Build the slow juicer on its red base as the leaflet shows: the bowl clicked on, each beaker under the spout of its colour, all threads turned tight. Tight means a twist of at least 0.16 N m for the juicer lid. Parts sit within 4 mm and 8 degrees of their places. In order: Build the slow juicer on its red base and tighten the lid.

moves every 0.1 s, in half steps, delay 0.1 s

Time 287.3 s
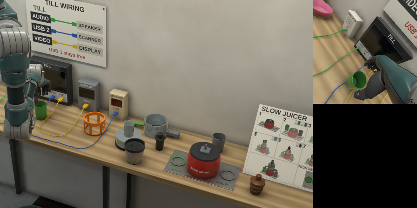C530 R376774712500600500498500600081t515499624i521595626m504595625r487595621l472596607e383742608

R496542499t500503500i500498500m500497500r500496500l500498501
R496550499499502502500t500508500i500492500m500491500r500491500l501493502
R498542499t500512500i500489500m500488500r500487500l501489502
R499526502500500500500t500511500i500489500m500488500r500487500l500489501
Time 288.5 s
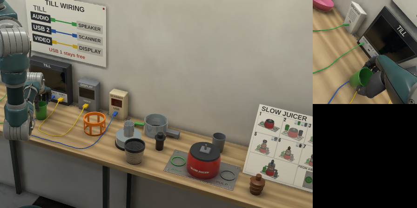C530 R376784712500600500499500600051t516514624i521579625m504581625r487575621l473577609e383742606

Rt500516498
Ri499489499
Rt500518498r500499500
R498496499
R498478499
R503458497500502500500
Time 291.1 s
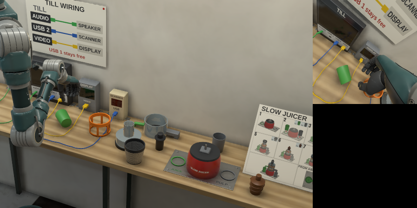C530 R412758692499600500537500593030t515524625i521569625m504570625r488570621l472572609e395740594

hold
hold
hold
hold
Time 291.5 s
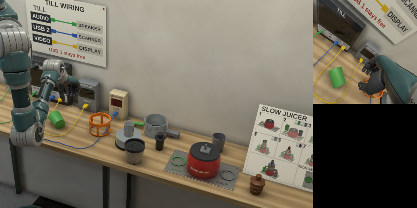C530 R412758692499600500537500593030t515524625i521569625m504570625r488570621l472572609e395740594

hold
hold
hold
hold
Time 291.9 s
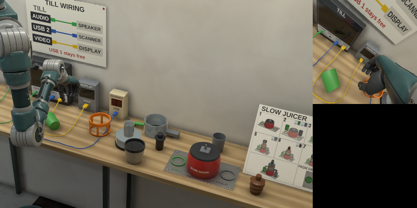C530 R412758692499600500537500593030t515524625i521569625m504570625r488570621l472572609e395740594

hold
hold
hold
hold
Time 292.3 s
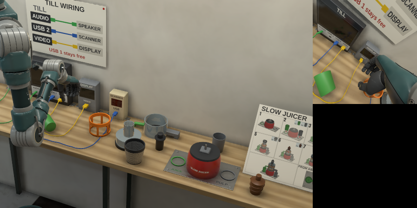C530 R412758692499600500537500593030t515524625i521569625m504570625r488570621l472572609e395740594

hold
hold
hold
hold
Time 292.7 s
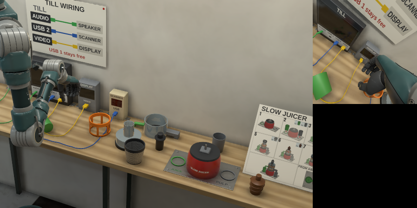C530 R412758692499600500537500593030t515524625i521569625m504570625r488570621l472572609e395740594

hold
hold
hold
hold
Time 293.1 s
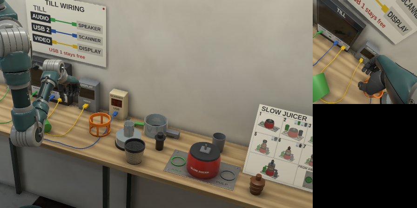C530 R412758692499600500537500593030t515524625i521569625m504570625r488570621l472572609e395740594

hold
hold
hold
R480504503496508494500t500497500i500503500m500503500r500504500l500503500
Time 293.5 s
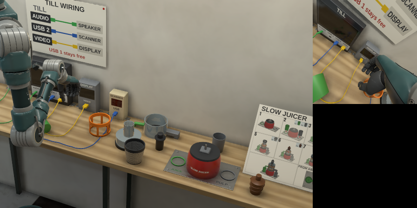C530 R412758692499600500537500593030t515524625i521569625m504570625r488570621l472572609e395740594

R459510508491516488500t500491500i500509500m500508500r500509500l500509500
R438522513485524482500t500486500i500514500m500513500r500514500l500514500
R429534514483528477500t500483500i500517500m500516500r500516500l500516499
R424540517481530476500t500483500i500516500m500516500r500516500l500514498
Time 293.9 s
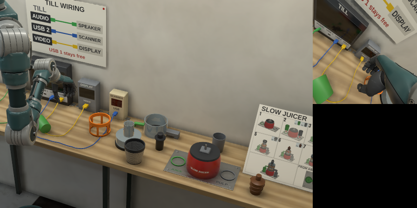C530 R406761693506600493547503588046t515516625i521578625m504578625r488579621l472581609e386742599

R424542515481530476500
R426544516481530476500e442494549
R426546516481528476500e470496557
R432548518483528477500e492498567
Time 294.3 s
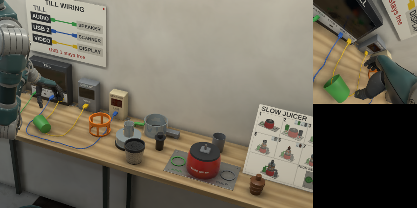C530 R390769696520595477566504575078t515500625i521593625m504593625r487594621l472594607e370741608

R439546516485526477500e500496570
R453540511489520483500e503496561
R468530505491514490500e506496543
R485518501e504498523
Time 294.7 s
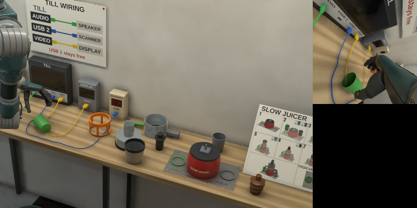C530 R377778698530588462579500562079t515499625i521594625m504593625r487594621l472594608e369740622

hold
hold
hold
R505514493500496500500e522504493
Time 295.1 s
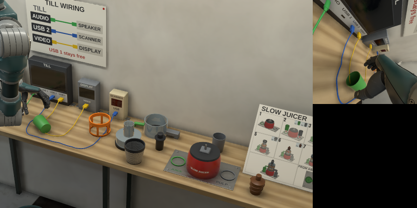C530 R375780698530586460580500559079t515499625i521594625m504593625r487594621l472594608e369740625

R509526486500492500500e539508487
R514534484500492500500e537508481
R514534484499494502500
R513534483
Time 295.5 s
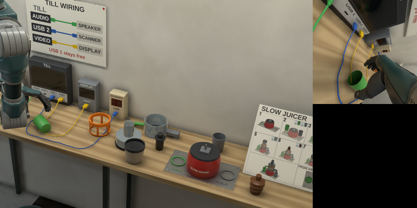C530 R377785696532586461578500563079t515499625i521594625m504593625r487594621l472594608e375741622

R512534485e524504487
R511532487e534502495
R513528488e527502495
R507518492
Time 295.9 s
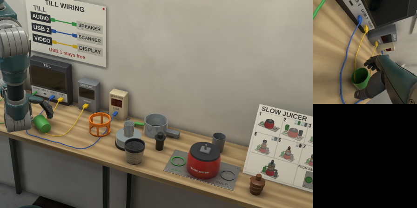C530 R380792693532587461577501564079t515499625i521594625m504593625r487594621l472594608e380742620

hold
hold
hold
R497498501503500499500t500504500i500494500m500494500r500494500l500494502
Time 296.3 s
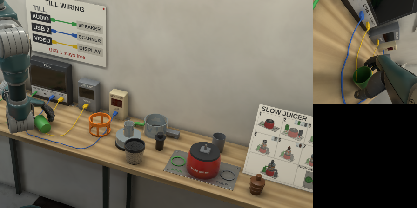C530 R381794692531587461577501564079t515499625i521594625m504593625r487594621l472594608e381742619

Rt500510500i500488500m500489500r500488500l500489502
Rt500511500i500488500m500488500r500488500l500488501
Rt500510500i500488500m500488500r500488500l500493499
Rt500510500i500488500m500488500r500488500l500496498
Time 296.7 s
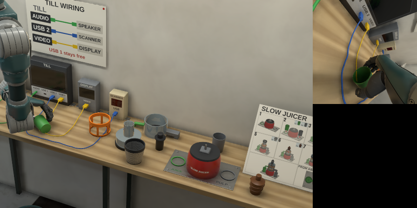C530 R381794692532587462577500564061t515508625i521583625m504584625r488584621l473582611e381742619

Rt500510500i500488500m500488500r500488500l500494499
Rt500505500i499499500m500501500r500497500l500497500
Rt501516498i499497499m501501499
Rt502527495i499492498m501498498r500503500
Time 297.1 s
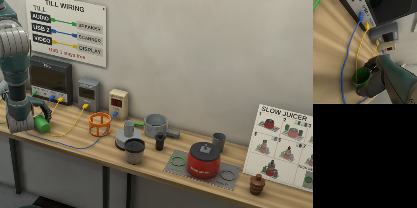C530 R381794692532587462577500564051t515509625i521576626m503576626r487572622l473575609e381742619

Rt501526495i500488497m501494498r500497499
Rt501526495i500482497m500489498l500499500
Rm500488498l500496500
hold
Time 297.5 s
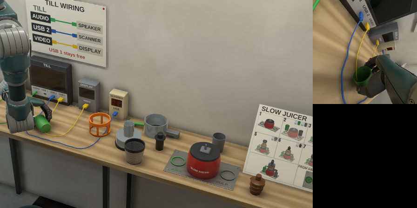C530 R381794692532587462577500564049t516514624i521578625m504579625r487575621l473575609e381742619

Rt500526495
R500496500
R500480500
R508462496503504499500
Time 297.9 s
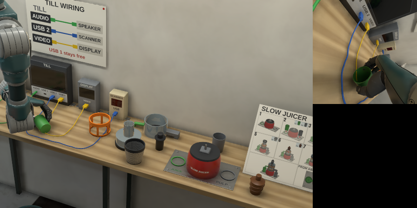C530 R381794692532587462577500564049t516513624i521577626m504577626r487574621l473572609e381742619

R529450485515512499500
R551450472530520500500e507502434
R565458462540526500500
R569468457543530499500
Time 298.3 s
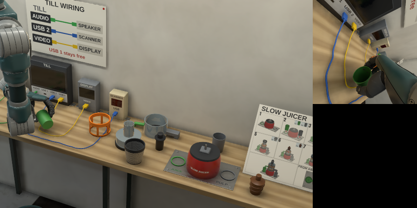C530 R386785690529591469582493557049t516513624i521577626m504577626r487574621l473572609e383742612

R573474458543530499500
R572478460543530499500
R570482460544530497500
R568486459543528499500e530482430
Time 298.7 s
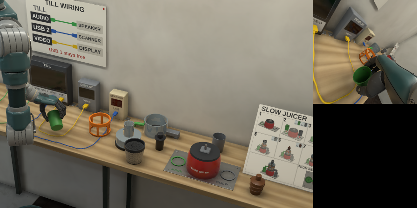C530 R402779681525597494592479533049t516513624i521577626m504577626r487574621l473572609e388741595

R568488459543528499500e530478434
R571490462543530499500e525476439
R569492462543530499500e517476442
R568494461543530499500e516474444
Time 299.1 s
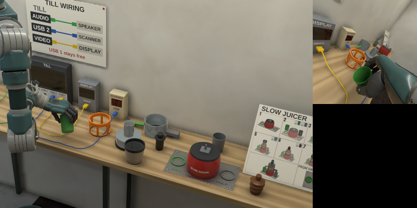C530 R417776673527594519596472504049t516513624i521577626m504577626r487574621l473572609e393736581

R568496461543530499500t499527495i499484497r501497500e515474448
R568498461545530499500e513474454
R568500461545530499500e511476459
R568502461543530499500e508480467
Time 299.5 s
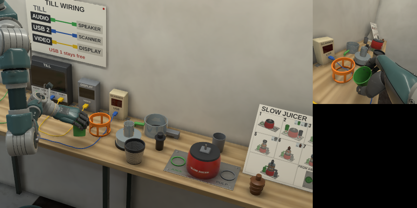C530 R432775666534584542593476474049t515513624i521577625m504577626r487574622l473572609e397731570

R567506463543530499500e506484472
R567510463543530499500e503486480
R566518465543528499500e501490485
R560526469539526499500e487500495
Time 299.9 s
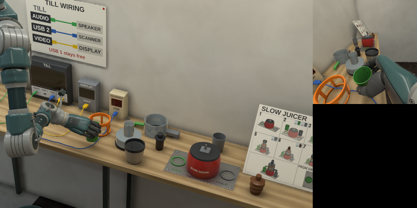C530 R447776658545568558585488448049t514513624i521577625m504577626r488574622l473572609e398727564

R542532479528520500500e470510506
R519532488515510501500e464512512
R504522495504504499500e476508508
Re490502503
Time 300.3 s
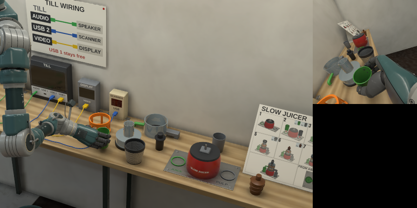C530 R457782653554555564577500436049t514513624i521577625m504577626r488574622l473572609e393729565

hold
hold
Rt502527495r500496499
R499500504496500499500
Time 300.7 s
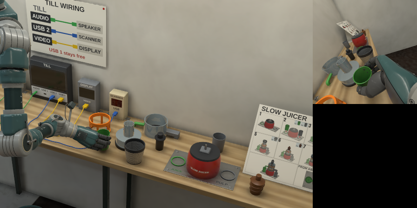C530 R457783653554555564576500435049t514513624i521577625m504577626r488574622l473572609e392729566

R498504506492500497500
R496508505
R497510503
R497510501
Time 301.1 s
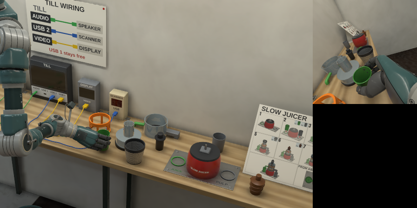C530 R457784653555556562576497435049t515513625i521577625m504577626r487574622l473572609e391730567

R500510500
R499510502
R499512502
R497512501
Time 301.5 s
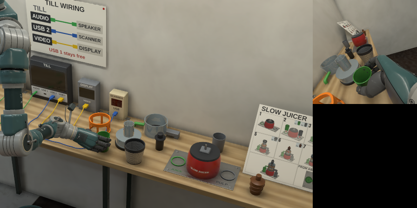C530 R457787653555556562576497435049t515513625i521577625m504577626r487574622l473572609e391731568

R498512499
R498498499
Rt498527494i499485497
hold
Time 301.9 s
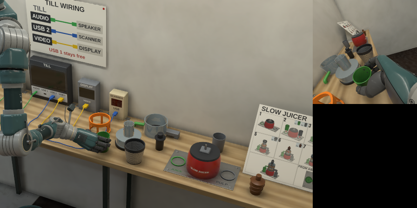C530 R457787653555556562576497435049t516513625i521577625m504577626r487573621l473572609e391731568

hold
hold
hold
Rt500514499i500493499m500495499r501498500
Rt501500500i500500501m500499500r500499500
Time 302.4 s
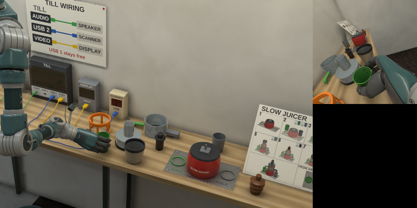C530 R457787653555556562576497435049t514512624i521576625m504577626r487574621l473572609e391731568

Rt500499500i500501500m500501500r500501500l500501500
Rt500499500i500502500m500502500r500502500l500502500
Rt500499500i500502500m500503500r500503500l500503500
Rt500498500i500503500m500503500r500503500l500504500
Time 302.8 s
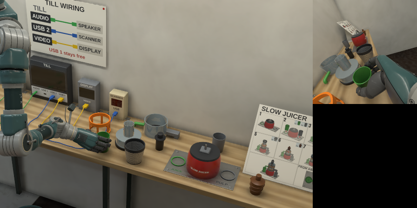C530 R457787653555556562576497435054t514509624i521579626m504579626r487575622l473573609e391731568

Rt500494500i500508500m500508500r500512500l500513500
Rt500490500i500513500m500513500r500516500l500519498
Ri500512500m500512500r500515500l500516497
Rl500508498
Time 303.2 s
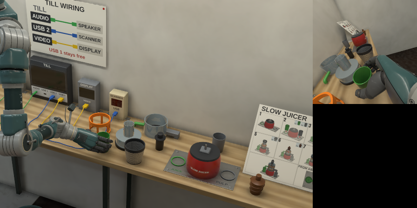C530 R457787653555556562576497435073t514502624i521590626m503590626r487589622l473590609e391731568

Rt501499500l500503499
hold
hold
hold
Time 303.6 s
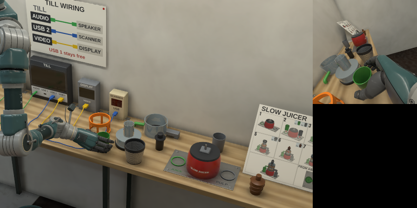C530 R457787653555556562576497435079t515499624i521594626m503594626r487594622l473593608e391731568

R490484492l499503499
R481466482
R474448473
R471436474496498499500
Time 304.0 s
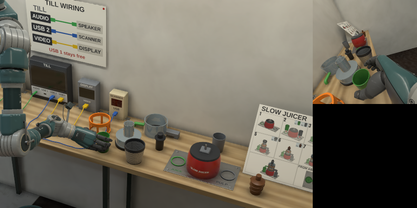C530 R455782651555556562576497435079t515499624i521594626m503594626r487595622l472595607e390729565

R477432498487484500500e517468459
R487436523476472502500e541474470
R493448538468464501500e550480484
R491462542465462502500e551486493
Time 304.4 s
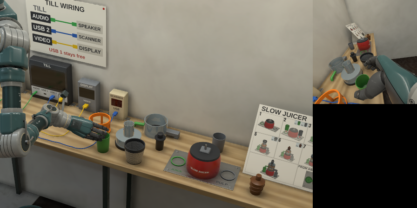C530 R451769651546564561584490447079t515500624i521594626m503594626r487595622l472596607e393723557

R491470543465462502500e553488500
R491474543465460502500
R491478542465460502500
R491480542467460503500
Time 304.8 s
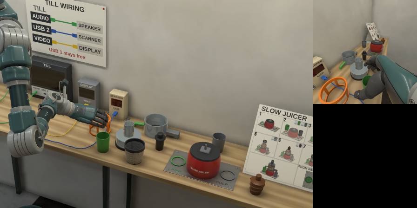C530 R448763660528580554596482477079t515500624i521594626m503594626r487595622l472596607e404721558

R491484543467462503500
R491486543465462502500
R488488545465460502500
R488492545465460502500e561500544
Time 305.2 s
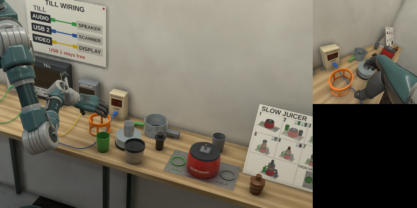C530 R446760668513592538598482509079t515500624i521594626m503594626r487595622l472596607e414721563

R488496545465462502500
R489500543465462502500
R489508543465462502500
R487516540469464504500
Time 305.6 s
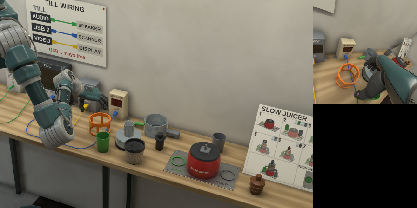C530 R444760676503599516591491540079t515500624i521594626m503594626r487595622l472596607e426722574

R491524531476474502500
R493528519485484501500
R495520509494492500500
hold
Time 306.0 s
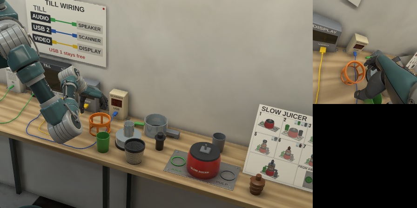C530 R442766681500600500583500556079t515500624i521594626m503594626r487595622l472596607e431724584

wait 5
R496498501
hold
hold
R497500501
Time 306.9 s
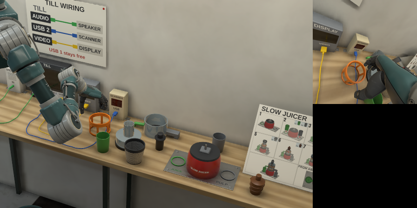C530 R442766682501600501582499557079t515500624i521594626m503594626r487595622l472596607e431724585

hold
B499497503
B499493508
B498487515
B497481521
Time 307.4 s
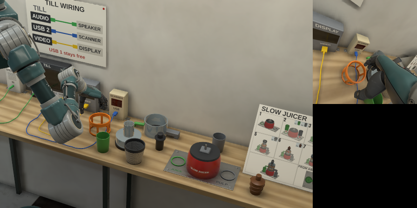C530 R442766681501600500582499558079t515500624i521594626m503594626r487595622l472596607e432724584

B495475527
B495471533
B494467538
B494462543
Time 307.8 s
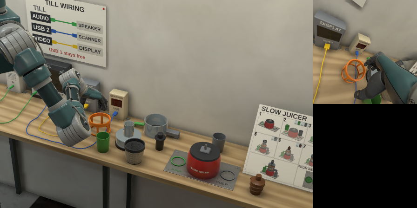C530 R442766678501600501576499565079t515500624i521594626m503594626r487595622l472596607e439724581

B494458547
B493455551
B493452555
B493448558
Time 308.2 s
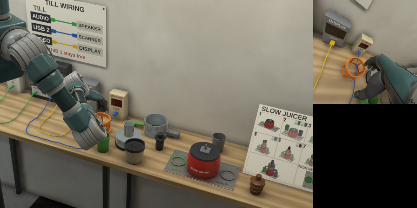C530 R443766674500600501566499575079t515500624i521594626m503594626r487595622l472596607e453724577

B492446560
B492445562
B492444563
B492443564
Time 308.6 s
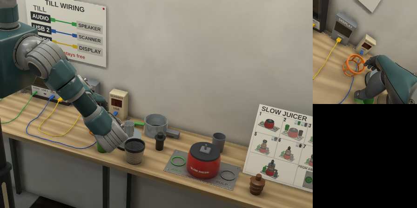C530 R445766669500600501552499586079t515500624i521594626m503594626r487595622l472596607e472724576

R497500501 B492443565
B492443564
B492444563
B492446561
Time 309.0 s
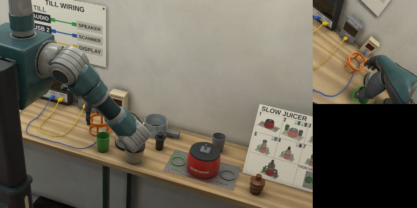C530 R447766664500600501535499594079t515500624i521594626m503594626r487595622l472596607e492724578

B493448559
B493451556
B493454552
B493457548
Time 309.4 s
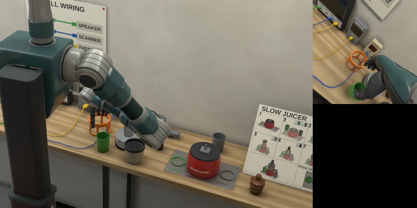C530 R451766660500600501518499598079t515500624i521594626m503594626r487595622l472596607e510724583

B494461544
B495465540
B495470534
B495475529
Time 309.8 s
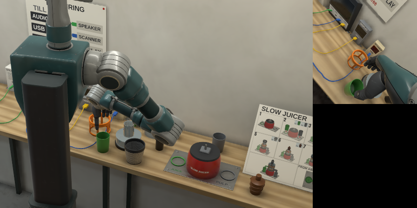C530 R454766657500600501505499600079t515500624i521594626m503594626r487595622l472596607e522724589

B496480523
B497485517
B498490510
B499496504
